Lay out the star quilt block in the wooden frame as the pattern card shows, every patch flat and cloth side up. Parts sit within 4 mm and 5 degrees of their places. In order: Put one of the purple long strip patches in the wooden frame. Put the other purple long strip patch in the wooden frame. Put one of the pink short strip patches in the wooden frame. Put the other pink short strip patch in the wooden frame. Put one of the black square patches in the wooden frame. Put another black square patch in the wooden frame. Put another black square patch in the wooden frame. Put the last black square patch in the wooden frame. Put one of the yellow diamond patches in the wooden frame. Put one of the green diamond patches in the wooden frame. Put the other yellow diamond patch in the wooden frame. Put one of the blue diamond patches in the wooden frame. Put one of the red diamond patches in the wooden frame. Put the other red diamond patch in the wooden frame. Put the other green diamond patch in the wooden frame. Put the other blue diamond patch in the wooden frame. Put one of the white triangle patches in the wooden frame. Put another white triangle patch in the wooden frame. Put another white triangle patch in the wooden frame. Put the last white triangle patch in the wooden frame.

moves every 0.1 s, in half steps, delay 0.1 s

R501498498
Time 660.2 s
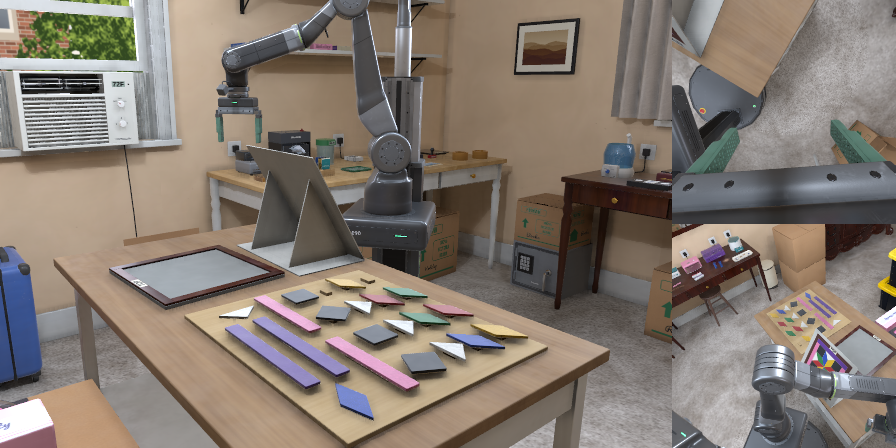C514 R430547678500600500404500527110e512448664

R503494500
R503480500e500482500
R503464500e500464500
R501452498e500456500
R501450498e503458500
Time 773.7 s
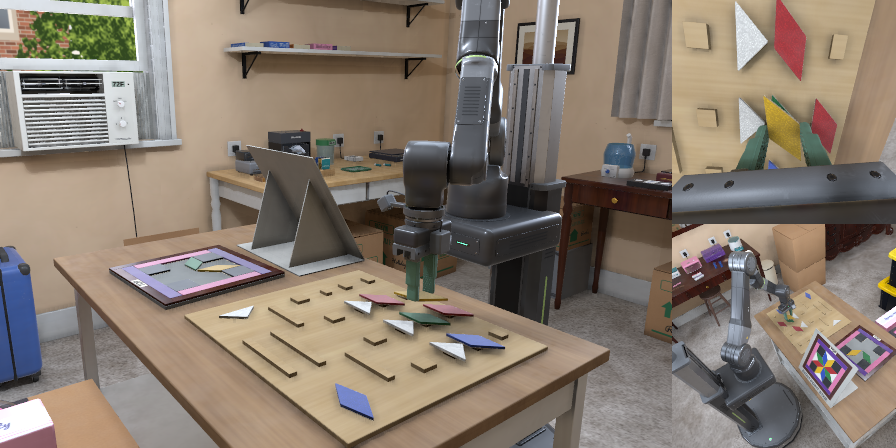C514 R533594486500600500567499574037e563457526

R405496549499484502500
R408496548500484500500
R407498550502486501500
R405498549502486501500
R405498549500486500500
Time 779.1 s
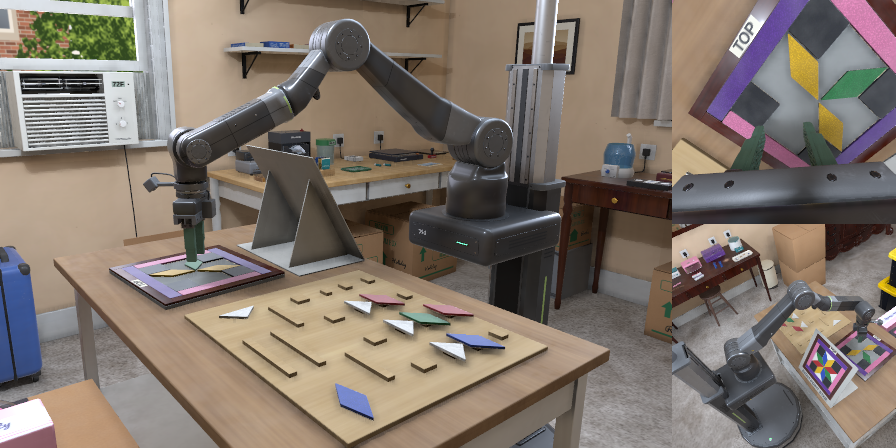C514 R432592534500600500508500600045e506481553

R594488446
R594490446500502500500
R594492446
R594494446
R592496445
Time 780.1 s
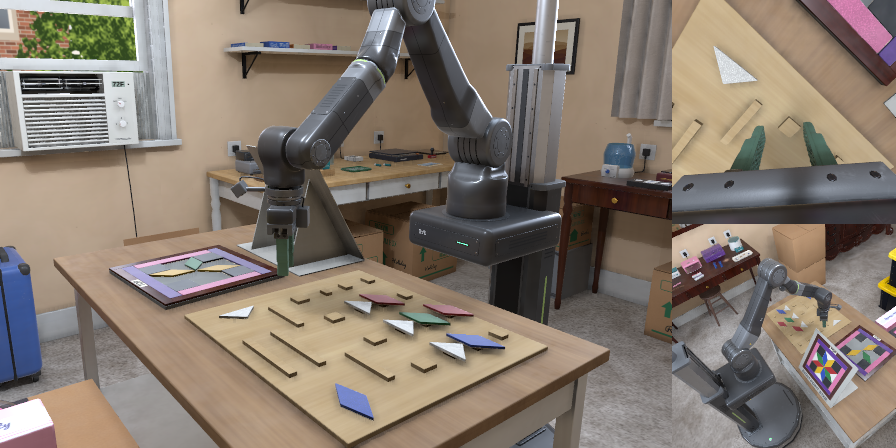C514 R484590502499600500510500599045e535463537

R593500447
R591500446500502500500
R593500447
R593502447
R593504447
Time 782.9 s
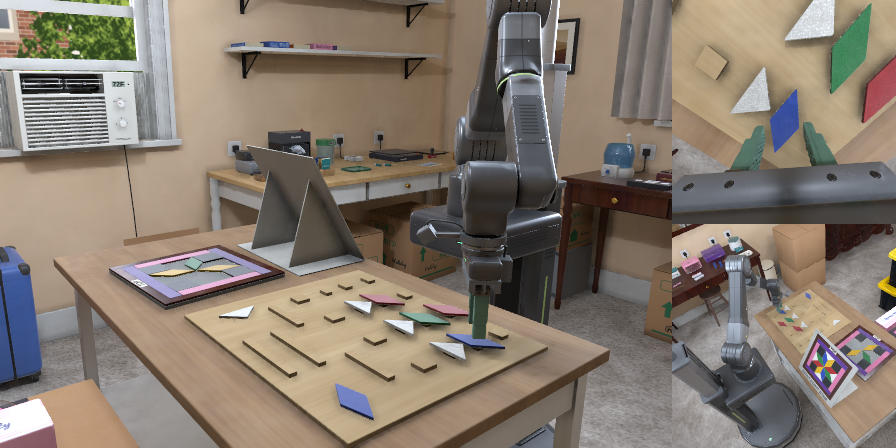C514 R557600459500600500514500599045e580468511

R499524504
R500514503
hold
hold
R500498503500500500489
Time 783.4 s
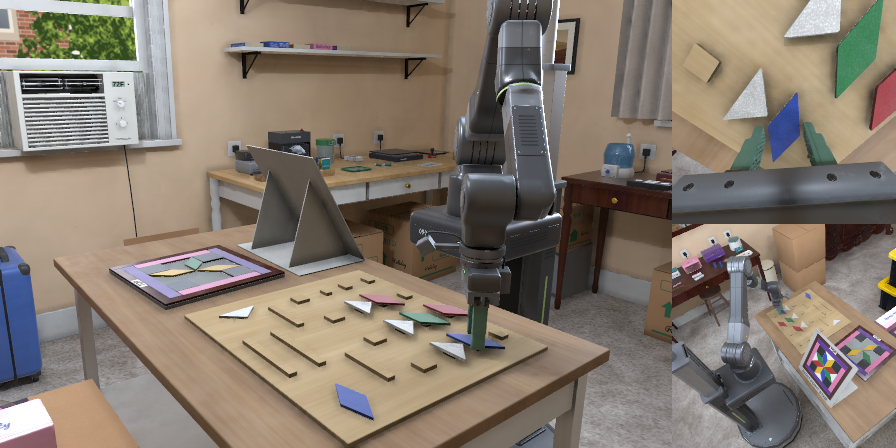C514 R557603459500600500514500599045e579470509

hold
hold
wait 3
R499496504
R494482508500500500496
R485468514500502500500
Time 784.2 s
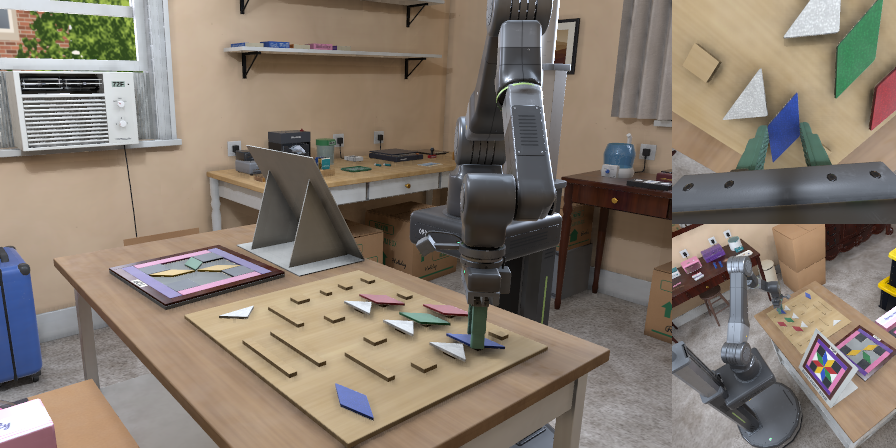C514 R557603459500600500514500599037e579469510

R465464529500510500500
R447468547500520500500
R430474560500524500500
R422482566500526500500
R419486567500528500500
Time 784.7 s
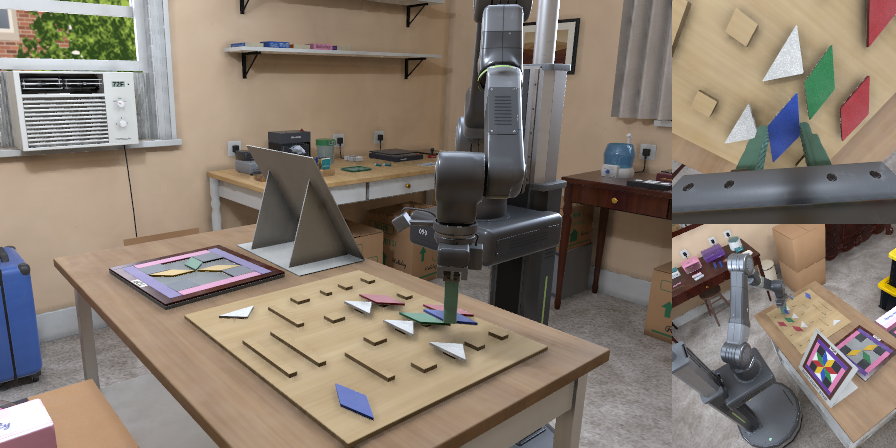C514 R544595470500600500528500596037e570462519

R419490567502528501500
R418492568502528501500
R418494568500528500500
R418494568499528502500
R418496568500526503500
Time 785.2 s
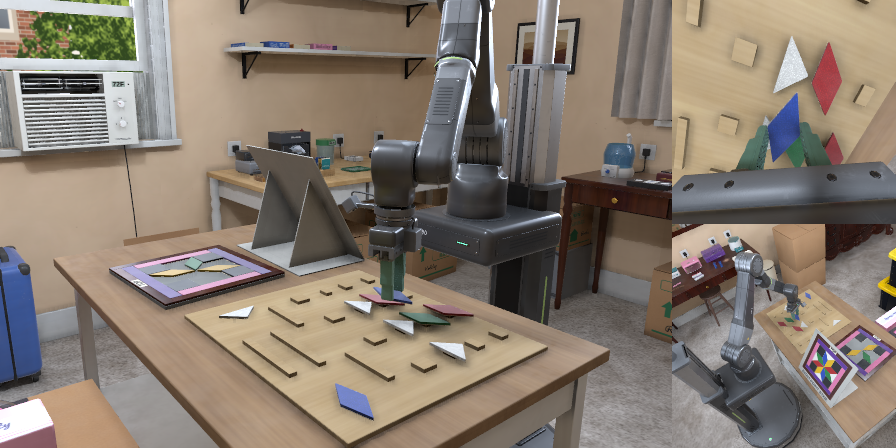C514 R521593488501600500553500585037e556459527

R418498568502526501500
R419498567500528500500
R419498567500528500500
R418498568502528501500
R418500568502528501500
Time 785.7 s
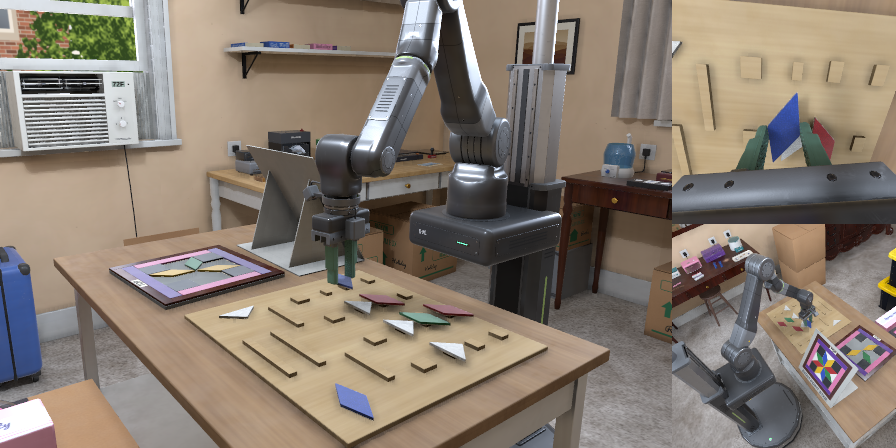C514 R499593506501600500573500569037e541459536

R419500567499526502500
R419502567499526502500
R419502567502528501500
R419502567502528501500
R419502567500528500500
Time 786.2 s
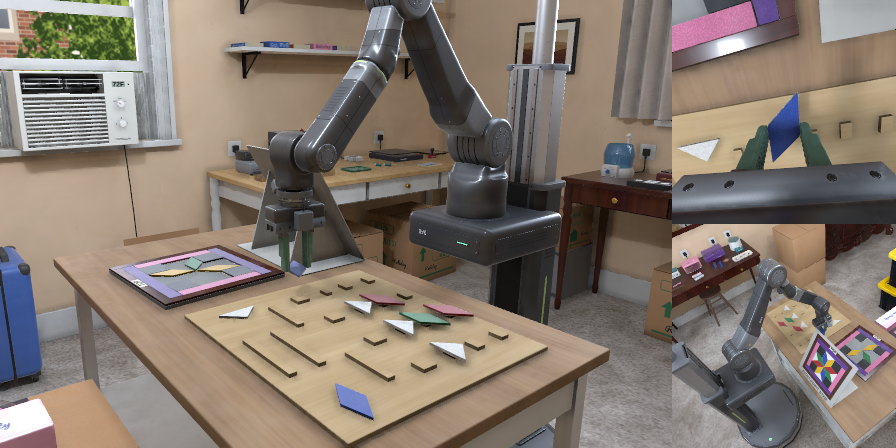C514 R477594524500600500588500548037e528462546

R419504567500528500500
R419506567502526501500
R419506567500526503500
R419506567499528502500
R420508565500528500500
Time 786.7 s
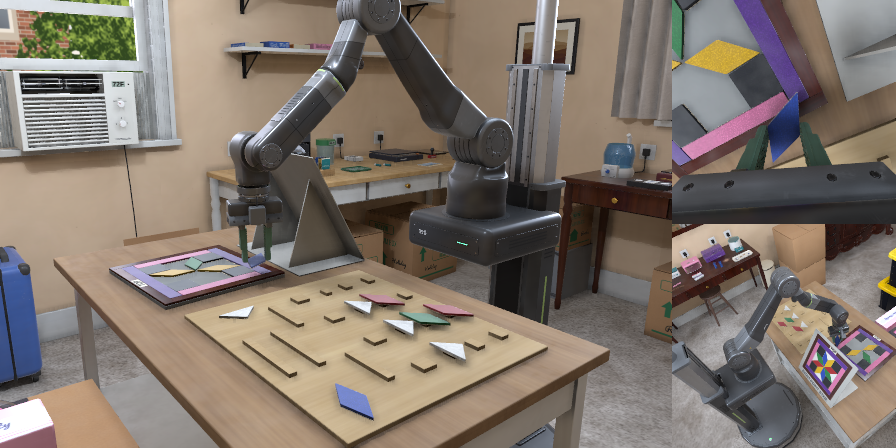C514 R454595542500600500597500524037e514469556

R420510565502526501500
R426514562502526501500
R433514555502524501500
R448516546500520500500
R462516534499514502500
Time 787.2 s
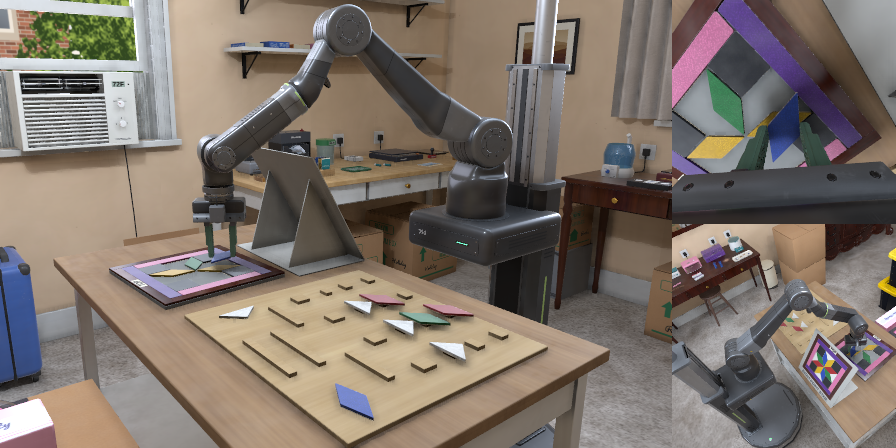C514 R434599558501600500600499500037e502480565

R476514522500510503500
R486508512502506501500
R495504504
hold
R503498500
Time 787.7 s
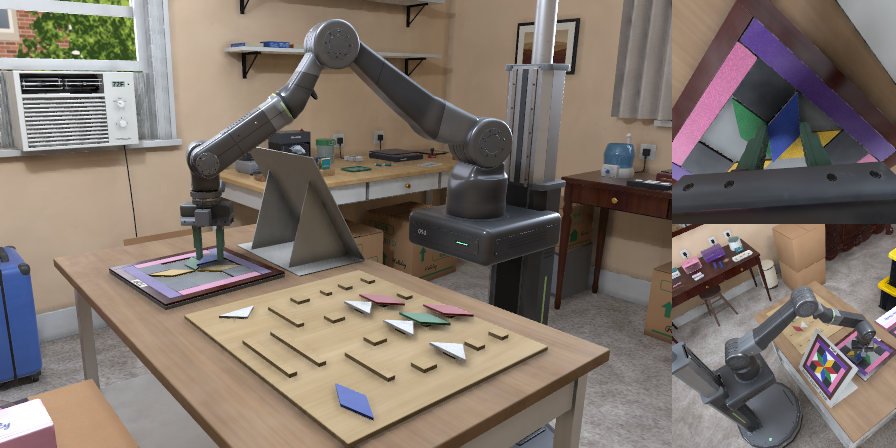C514 R429602562500600500600500493037e499484567

hold
hold
hold
R504498498
R505498496
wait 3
R503502500
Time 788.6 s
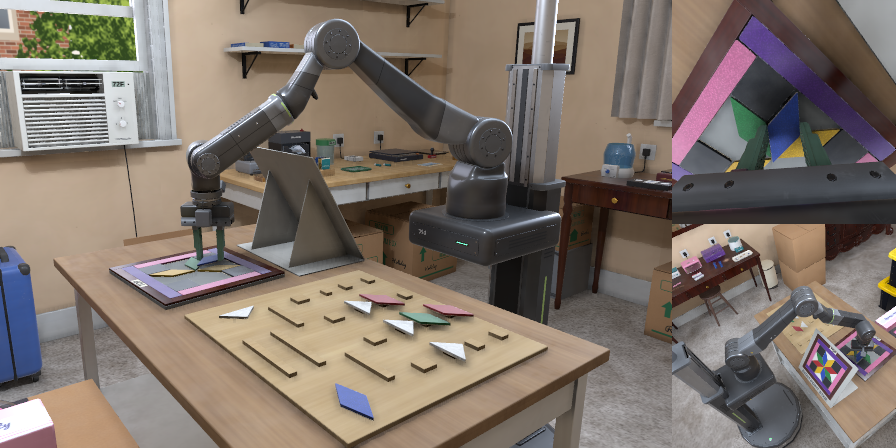C514 R429602562500600500600500493037e499484566

R503508500499502502500
R501510498
R500506500
R501502498
R503500500500500500510
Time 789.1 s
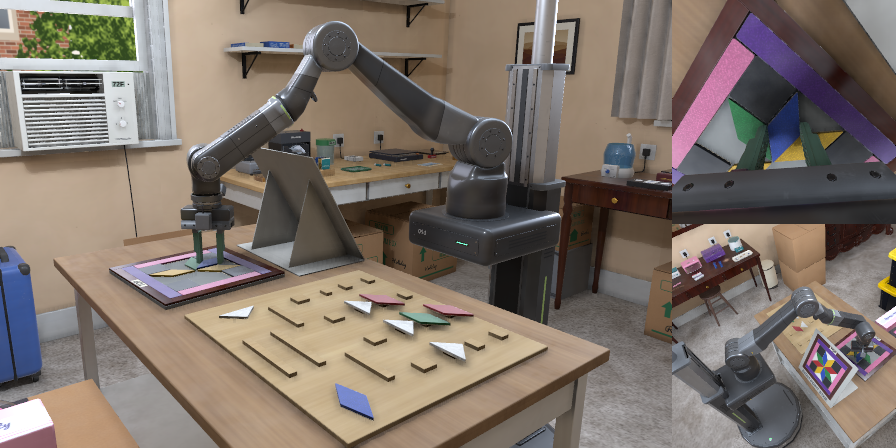C514 R429604562500600500600500492037e499485566

R503500500500500500505
hold
hold
hold
hold
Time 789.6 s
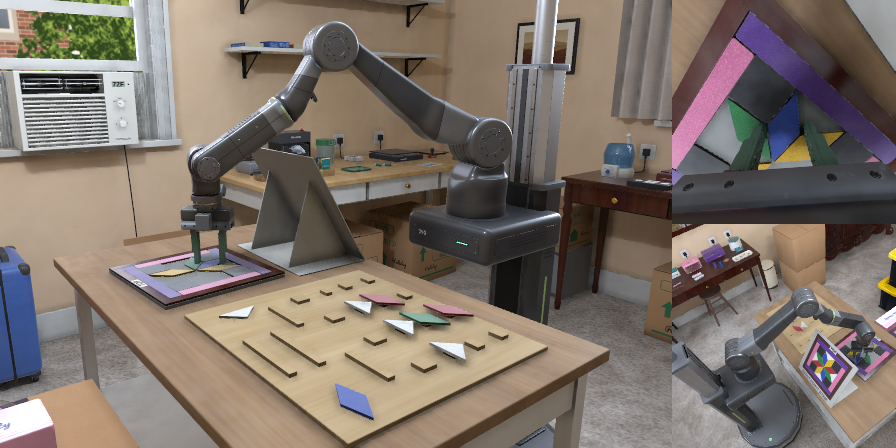C514 R429604562500600500600500492042e499485566

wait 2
R505480496
R512460494500498500500
R533450483500494500503
R555452471500490500500
R573460457500486500500
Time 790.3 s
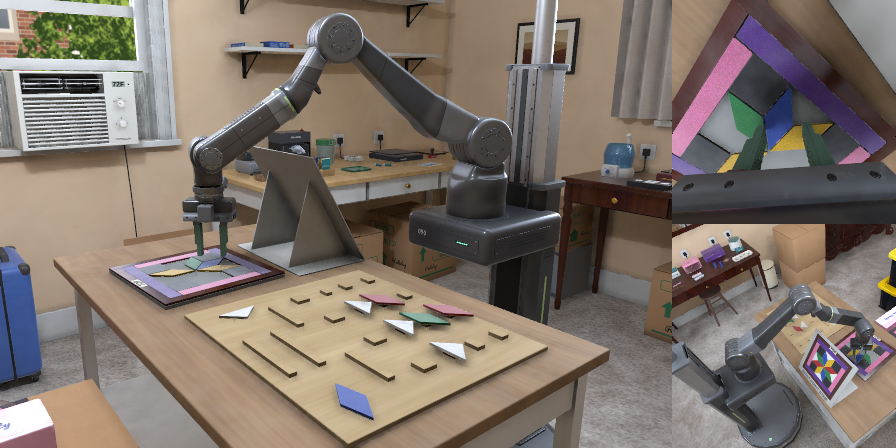C514 R433597559500600500600500495042e505476565

R585470451500486500500
R591480449500486500500
R593486450500486500500
R591490449501484498500
R593492447501484498500
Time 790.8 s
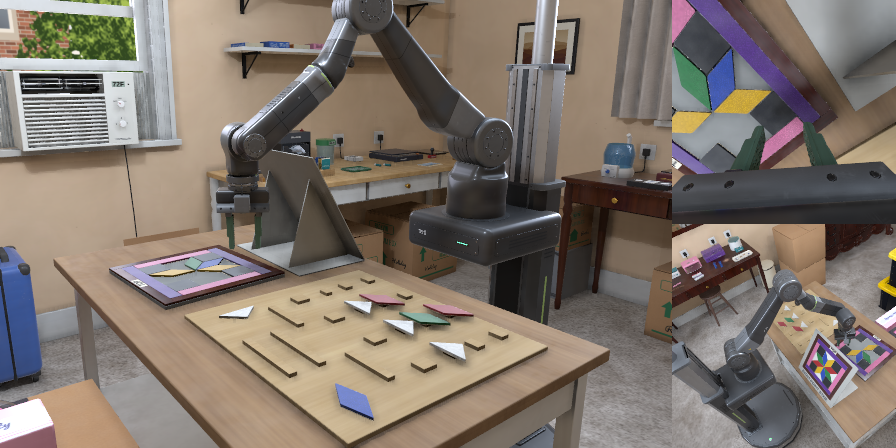C514 R456591546499600500600501509045e519463558

R593492447500486500500
R594494449500486500500
R593496450498486499500
R591498449498486499500
R591498449500484500500
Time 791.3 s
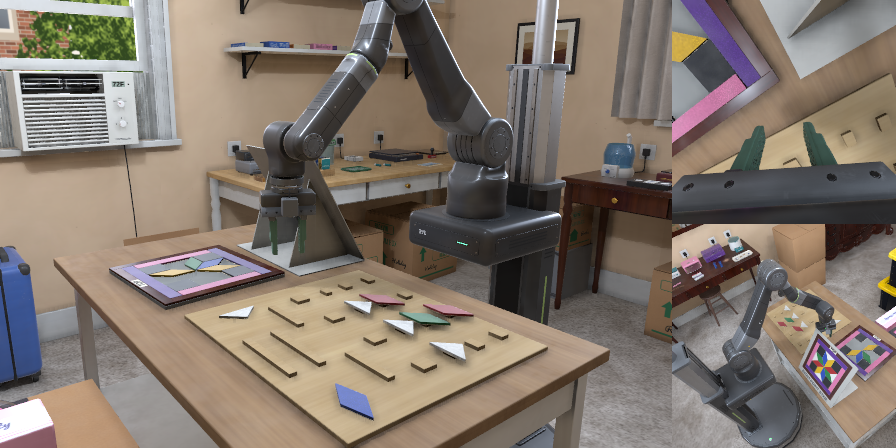C514 R481590532500600500597500522045e534456550

R593500450500484500500
R593500450498486499500
R591502449500486497500
R591502449501486498500
R591502449500486500500
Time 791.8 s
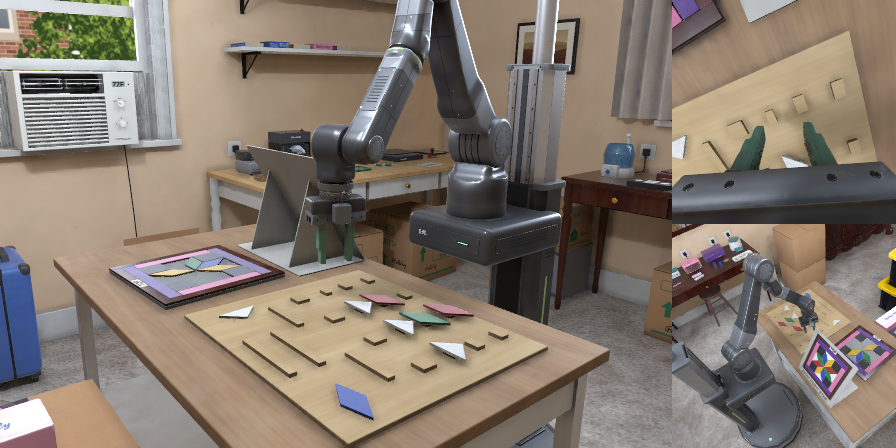C514 R505590517500600500593500536045e548452541

R593504450498484499500
R590506451498484499500
R590508451498486499500
R590510451500486500500
R590512451500486500500
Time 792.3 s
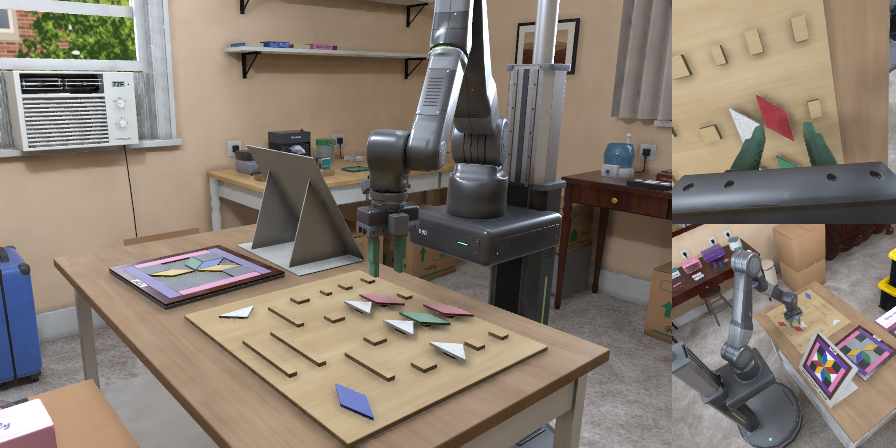C514 R530592503500600500587500549045e563452532

R589514452498486499500
R579516459498486499500
R564518466498488499500
R544518475498492499500
R525516487
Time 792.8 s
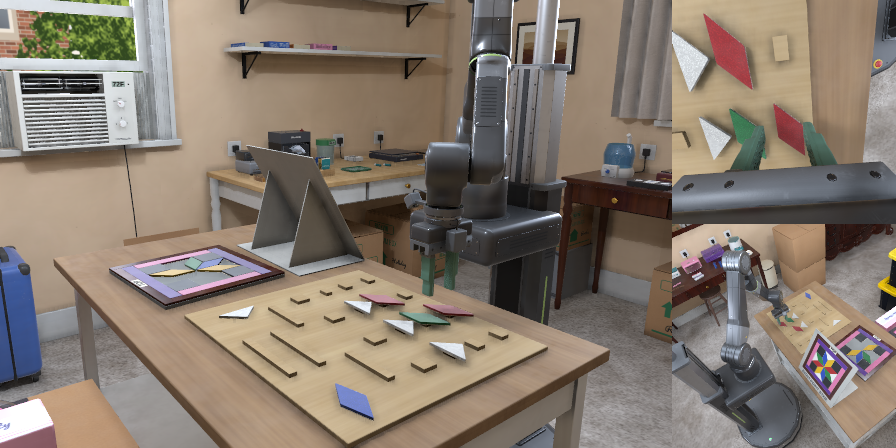C514 R551597491499600500581500559045e575456524

R511508496500498500500
R503502500
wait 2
R500498503
hold
R499498504
R498498506
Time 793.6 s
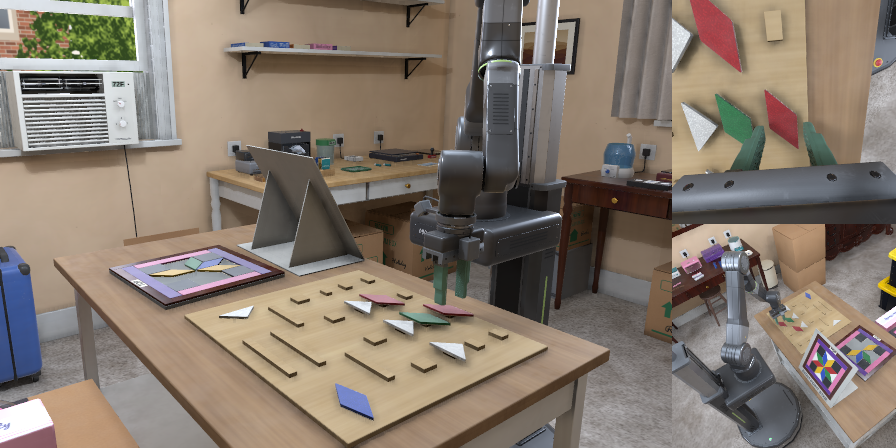C514 R553599490499600500580500560045e576457523

hold
hold
hold
R498514503
R498526503
R498524503
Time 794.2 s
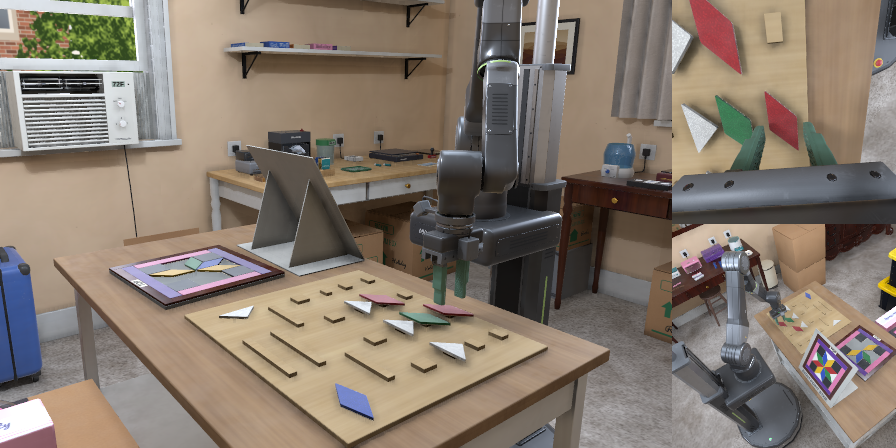C514 R553601491499600500580500560045e575458521

R500516503
hold
hold
R500498503498500499489
hold
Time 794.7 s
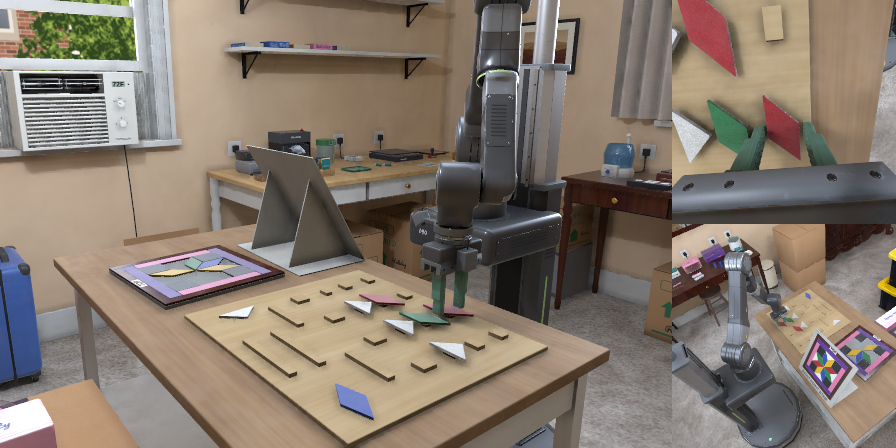C514 R553604491500600500580500560045e575460520

hold
hold
R498496503
R492482507
R482468511500500500496
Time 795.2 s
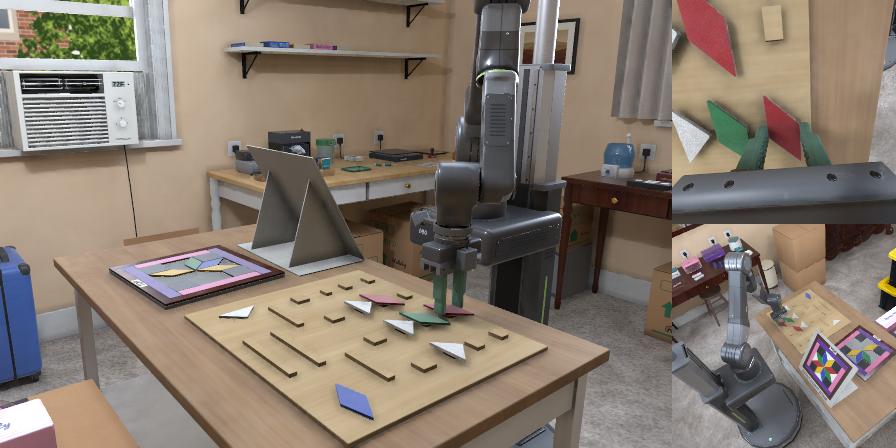C514 R552603491500600500580500560038e574459521

R459462521
R436468532500498500500
R417474540
R409482544
R405486546502498501500
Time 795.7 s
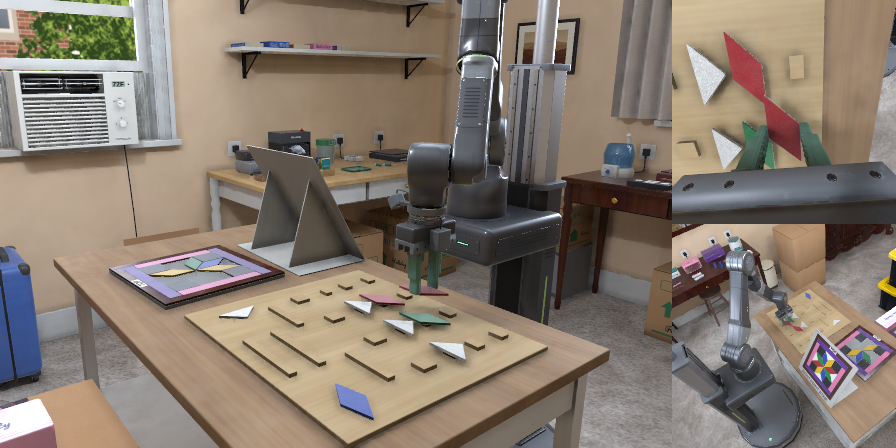C514 R537595498500600499579500561037e563454530

R402490546
R402494546
R404496547
R404496547500498500500
R404496547
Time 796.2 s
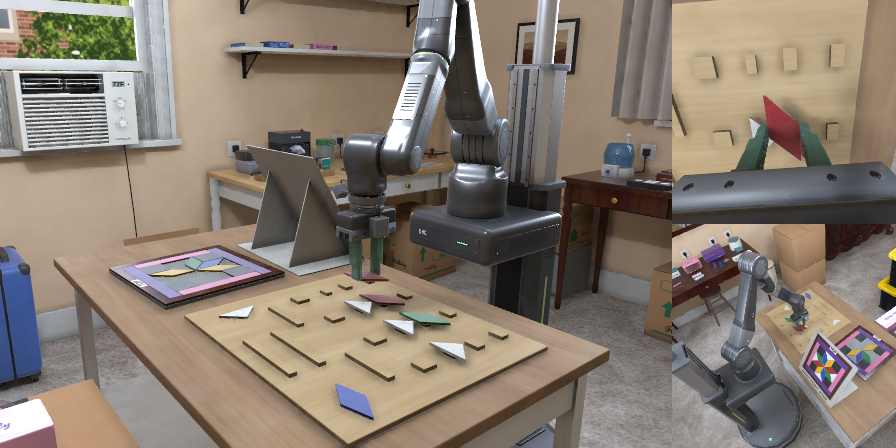C514 R510593510500600500579500562037e547455538

R404498547
R404498547
R405500546500498503500
R403500545
R403500545
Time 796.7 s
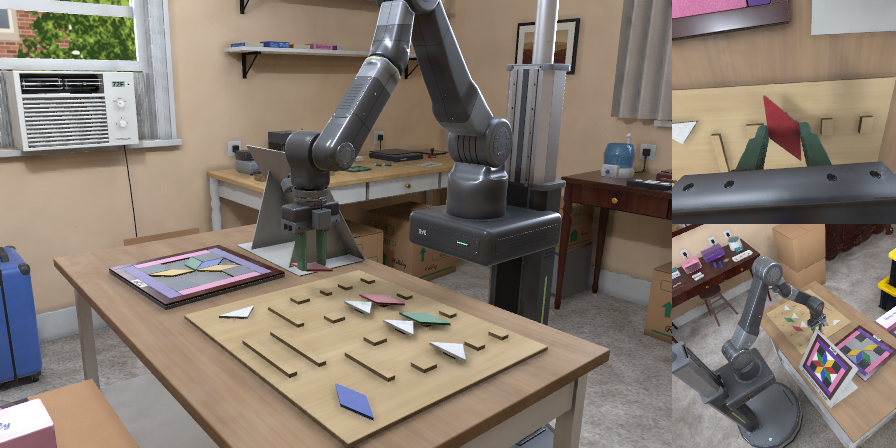C514 R484593523500600500578500563037e531460545

R404500547500498500500
R405504546
R403504545
R403504545
R405504546
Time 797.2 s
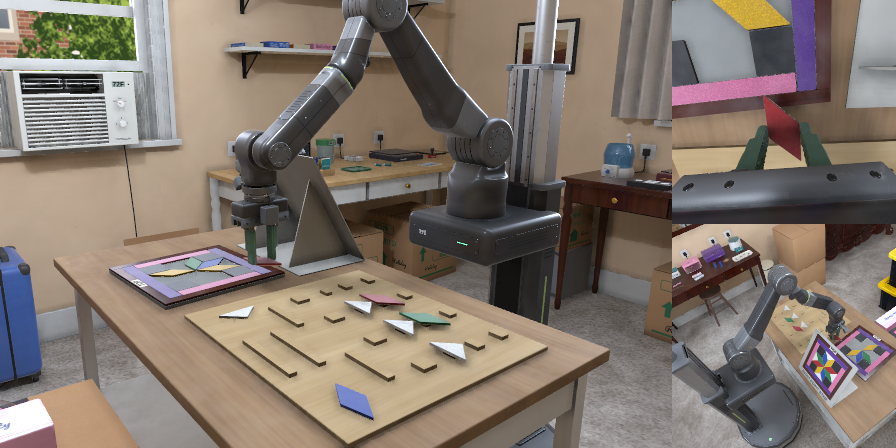C514 R457594535500600500577500564037e516469553

R405506546499498502500
R405506546
R405508546
R406510544502498501500
R413514542
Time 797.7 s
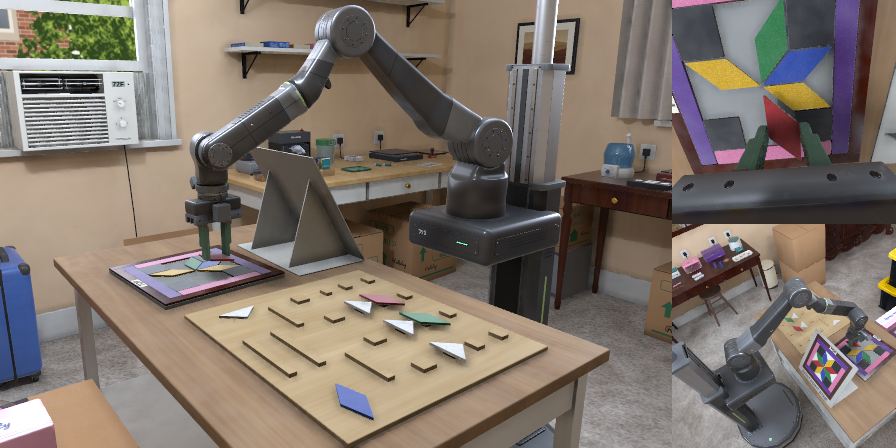C514 R431596547501600500576500565037e502483560

R421516538
R436516532
R452516524
R470512513
R485510506
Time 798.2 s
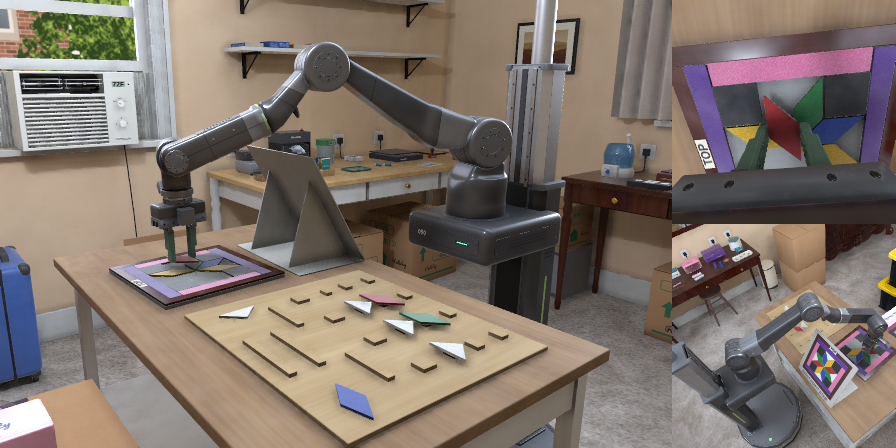C514 R412601556500600500576499565037e493498564

R495504504
R499500502499498502500
hold
R504498498500500500500
hold
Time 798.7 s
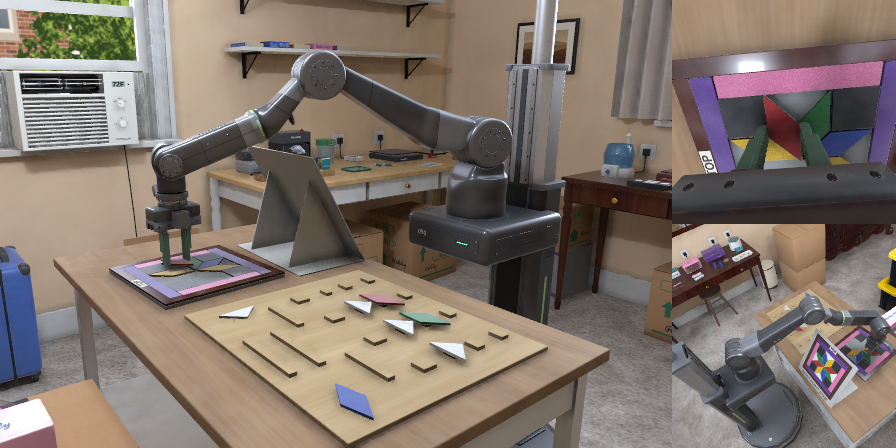C514 R411602557500600500575500566037e492499564

hold
R503502500
R503508500
hold
hold
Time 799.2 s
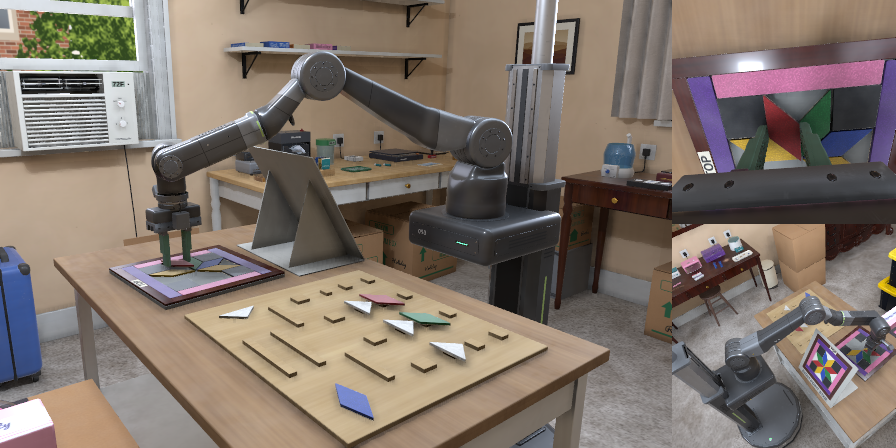C514 R411603557500600500575500566037e492500564

R504498498
hold
hold
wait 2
R504498498
hold
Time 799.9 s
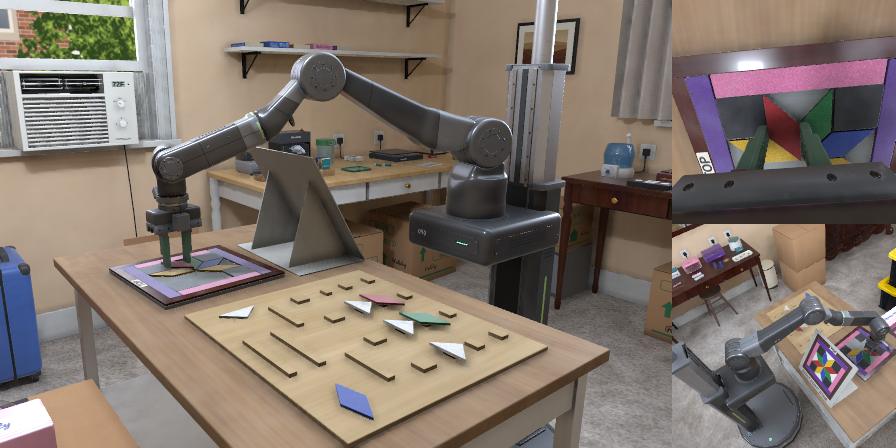C514 R411604556500600500575500566037e492500564

hold
R503496500
hold
R503500500
R503504500
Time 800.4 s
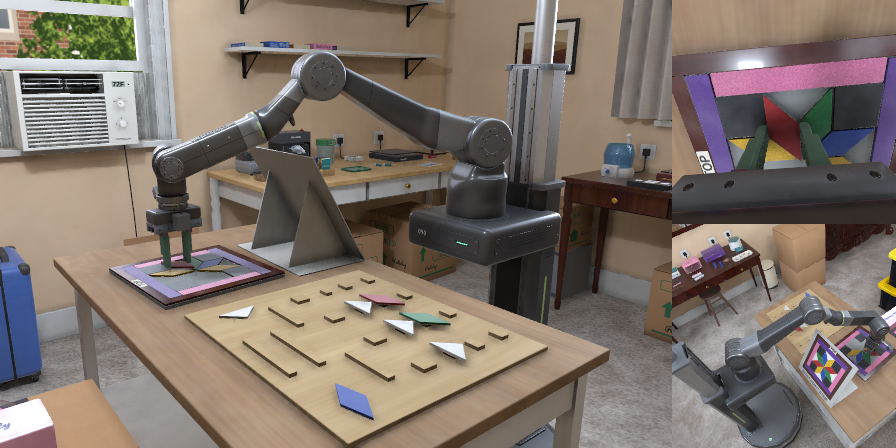C514 R411604556500600500575500566037e492500564

hold
R504500498
R504498498500500500510
R503498500500500500505
hold
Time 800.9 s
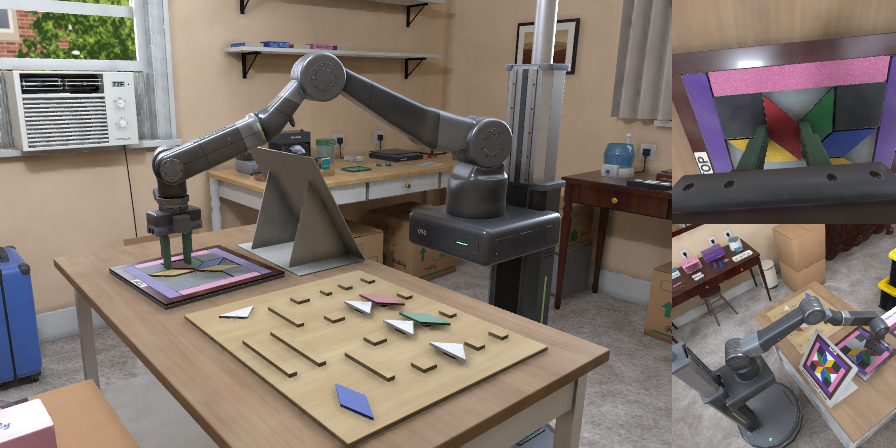C514 R412604556500600500575500566037e492500564

hold
hold
hold
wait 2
R507480498
R515460494500498500503
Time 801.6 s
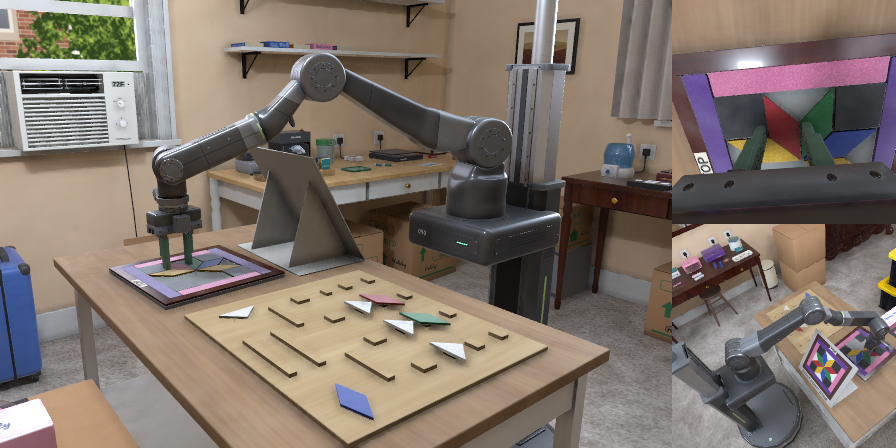C514 R412603556500600500575500566042e492499564

R535448484500494500500
R557450475500488500500
R577458465500484500500
R593470457500484500500
R599480455500484500500
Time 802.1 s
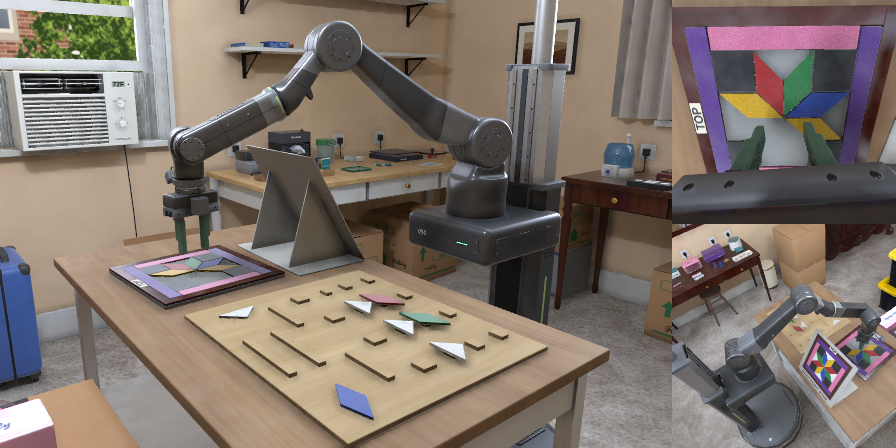C514 R428592548500600500568500573045e503481560

R599484455500482500500
R599490455500482500500
R599492455500482500500
R599494455500482500500
R599496455501482498500
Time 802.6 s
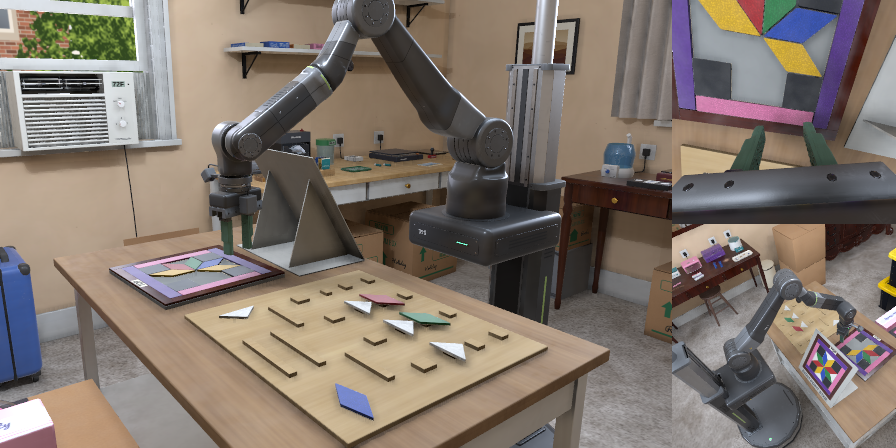C514 R454590536499600500555501584045e518466554

R599498455501484498500
R599500455500484500500
R599500455498482499500
R597502455498482499500
R598504457500482500500
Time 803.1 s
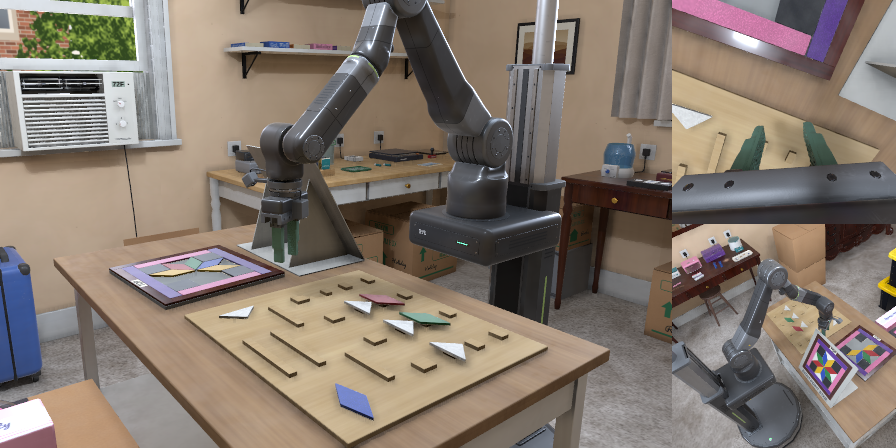C514 R481590523500600500540500592045e533458546

R599504455500482500500
R599506455498484499500
R598508457500484497500
R597512458501482498500
R594516459500482500500
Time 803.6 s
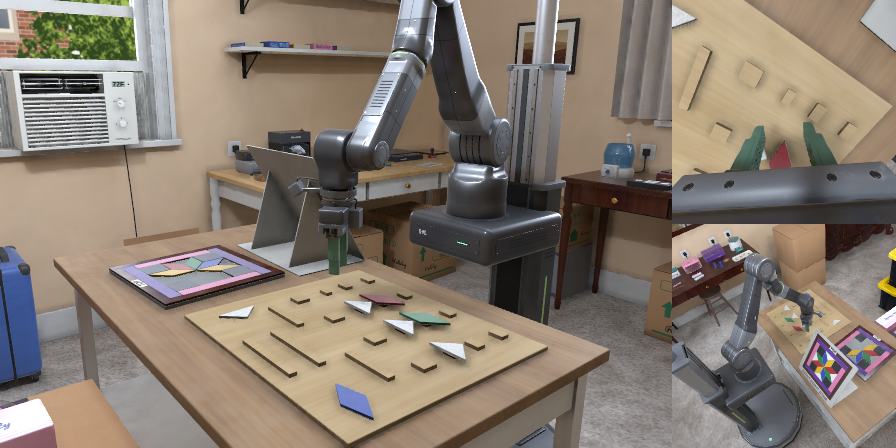C514 R507593511500600501525499597045e547455537

R583518463498484499500
R569520469498488499500
R547520481500492500500
R528518489500494500500
R512510497
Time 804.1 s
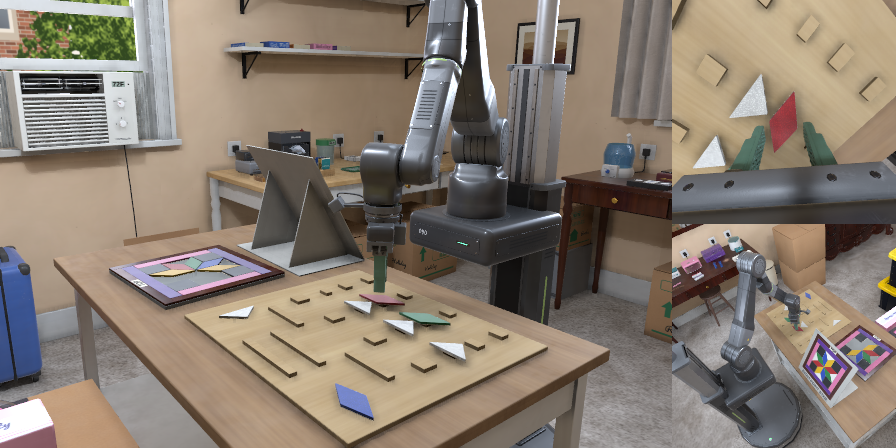C514 R523598503499600501514499599045e556457530

R504502501
hold
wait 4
R498498503
hold
hold
